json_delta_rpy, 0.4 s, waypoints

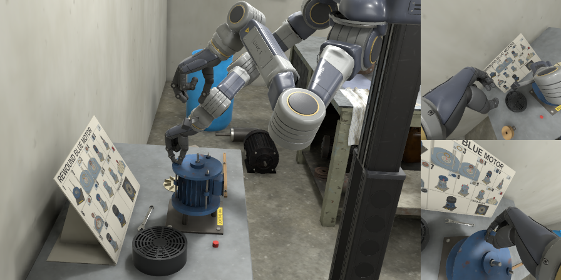R 491 -4 206, 0 0 -100, 86 -50 0, 0, tips 14 36 125, 17 56 125, 7 45 75, -10 42 67, -22 40 60. L 443 165 472, 2 1 -100, -98 17 -2, 26, tips 15 -27 124, 24 -67 125, 7 -67 125, -10 -40 66, -21 -39 59. Base. Camera 406 1308 898, -1 -90 -43, -100 -2 5

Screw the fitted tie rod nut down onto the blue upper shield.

{"right": {"position": {"x": -0.4, "y": -0.4, "z": 0.0}, "rotation": {"roll": -0.1, "pitch": 0.1, "yaw": -0.1}, "grip": 0.07, "thumb": {"thumb_x": -1.7, "thumb_y": -4.5, "thumb_z": -0.1}, "index": {"index_x": 1.5, "index_y": 5.9, "index_z": 0.6}, "middle": {"middle_x": 0.0, "middle_y": -0.9, "middle_z": -0.8}, "ring": {"ring_x": 0.0, "ring_y": 0.0, "ring_z": 0.1}, "little": {"little_x": 0.2, "little_y": 0.0, "little_z": -0.7}}, "left": {"position": {"x": 0.1, "y": 0.7, "z": 0.0}, "rotation": {"roll": 0.1, "pitch": 0.0, "yaw": -0.7}, "thumb": {"thumb_x": -0.4, "thumb_y": 0.9, "thumb_z": 0.0}, "index": {"index_x": 0.1, "index_y": 0.0, "index_z": -0.5}, "middle": {"middle_x": 0.0, "middle_y": 0.1, "middle_z": 0.0}, "ring": {"ring_x": 0.0, "ring_y": 0.0, "ring_z": 0.2}, "little": {"little_x": 0.3, "little_y": 0.0, "little_z": 0.0}}, "base": {"forward": 0.3, "left": 0.2, "turn_left": 0.0}}
